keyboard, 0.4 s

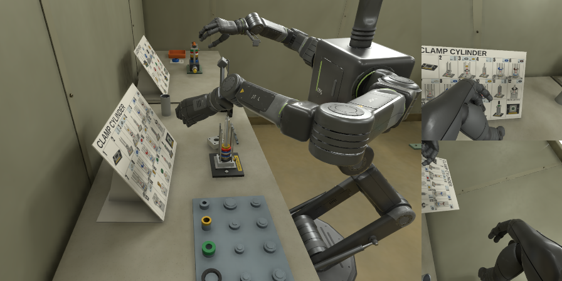R -11 255 1208, -80 59 8, -50 -58 -65, 59, tips 15 10 125, 24 84 126, 6 84 125, -10 40 66, -21 39 59. L -56 402 799, -14 74 66, 98 0 21, 36, tips 15 -11 124, 15 -82 125, 7 -43 74, -10 -40 66, -22 -39 59. Base. Camera 614, 1 53 85, 100 -2 0

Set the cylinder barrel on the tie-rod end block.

R> d44 f39 s37 k26 e6 l29 x1 L> x1
